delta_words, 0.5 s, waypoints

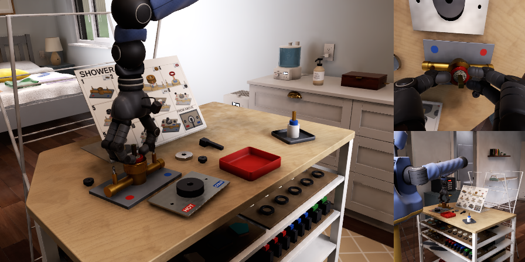R -169 345 787, -3 100 -4, -57 -5 -82, 30, tips 0 -28 158, 15 25 159, -15 25 160. Camera 420, -1 33 94, 100 4 0

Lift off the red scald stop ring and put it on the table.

R up 18 close 15t500505499i500495499m500495499
